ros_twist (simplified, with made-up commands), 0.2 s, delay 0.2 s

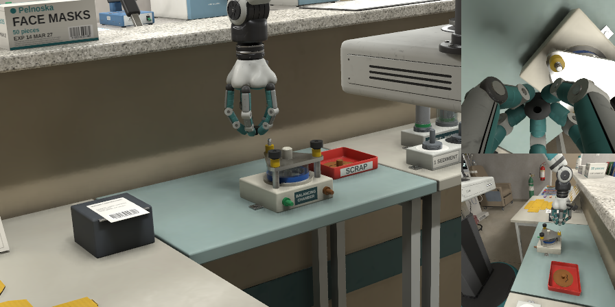R 616 56 155, 0 1 -100, -96 26 0, 21, tips 0 -19 146, 18 -5 146, 11 15 146, -11 14 147, -19 -6 146. Base. Camera -678 972 532, 81 -53 -26, -56 -82 -6

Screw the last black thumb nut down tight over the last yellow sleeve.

twist: {linear: {x: 0.002, y: -0.028, z: -0.039}, angular: {x: -0.02, y: -0.03, z: 0.06}}
gripper: {position: 0.007}
thumb: {thumb_x: 0.000, thumb_y: 0.000, thumb_z: 0.000}
index: {index_x: 0.000, index_y: 0.000, index_z: 0.000}
middle: {middle_x: 0.000, middle_y: 0.000, middle_z: 0.000}
ring: {ring_x: 0.000, ring_y: 0.000, ring_z: 0.000}
little: {little_x: 0.000, little_y: 0.000, little_z: 0.000}
cmd_vel: {linear: {x: 0.000, y: 0.000}, angular: {z: 0.00}}
